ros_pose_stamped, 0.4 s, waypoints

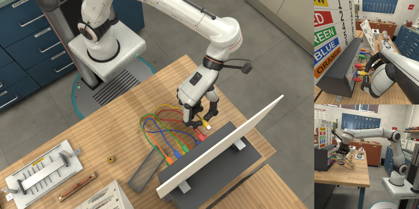R 720 -45 144, 47 -16 -87, -32 -95 0, 0, tips 25 51 154, 30 81 156, 9 64 89, -15 61 79, -31 59 72. Base. Camera 838 -335 955, -31 26 -91, 71 70 -4
pose: {position: {x: 0.7200, y: -0.0445, z: 0.1441}, orientation: {x: 0.953, y: -0.158, z: 0.255, w: 0.044}}
gripper: {position: 0.0000}
thumb: {thumb_x: 0.0251, thumb_y: 0.0511, thumb_z: 0.1537}
index: {index_x: 0.0302, index_y: 0.0806, index_z: 0.1565}
middle: {middle_x: 0.0094, middle_y: 0.0639, middle_z: 0.0886}
ring: {ring_x: -0.0146, ring_y: 0.0610, ring_z: 0.0794}
little: {little_x: -0.0314, little_y: 0.0593, little_z: 0.0721}
base: {forward: 0.0000, left: 0.0000, turn_left: 0.000}

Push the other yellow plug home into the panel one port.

pose: {position: {x: 0.7236, y: -0.0467, z: 0.1403}, orientation: {x: 0.952, y: -0.159, z: 0.257, w: 0.044}}
gripper: {position: 0.0004}
thumb: {thumb_x: 0.0295, thumb_y: 0.0599, thumb_z: 0.1497}
index: {index_x: 0.0274, index_y: 0.0706, index_z: 0.1509}
middle: {middle_x: 0.0094, middle_y: 0.0645, middle_z: 0.0880}
ring: {ring_x: -0.0146, ring_y: 0.0620, ring_z: 0.0779}
little: {little_x: -0.0307, little_y: 0.0596, little_z: 0.0718}
